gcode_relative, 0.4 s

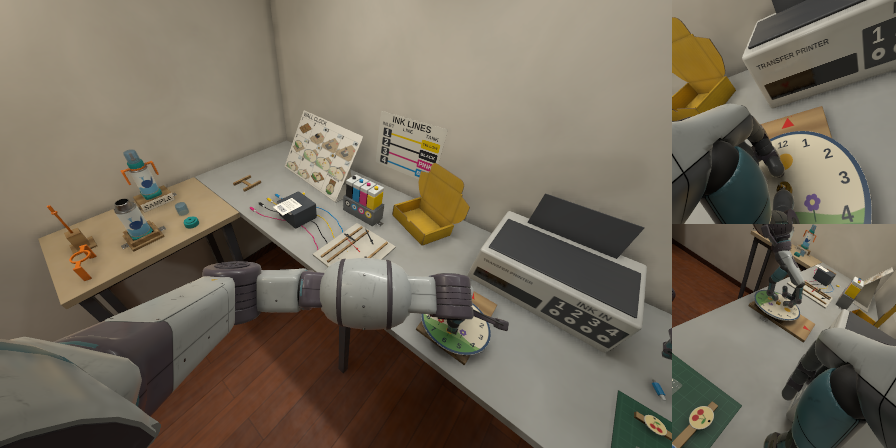R 654 -558 138, -11 4 -99, 18 98 2, 27, tips 22 25 153, 22 90 155, 9 54 93. L 630 -116 39, -3 -14 -99, -100 8 2, 8, tips 25 -38 134, 26 -78 135, 9 -54 93. Base. Camera 151 33 718, 69 29 -66, 39 -92 0

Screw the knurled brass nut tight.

T1 G91 G1 X0.0 Y0.0 Z0.0 A0.0 B0.0 C0.0 S27.1
T2 G91 G1 X-3.0 Y0.6 Z0.8 A0.2 B0.0 C34.9 S7.6
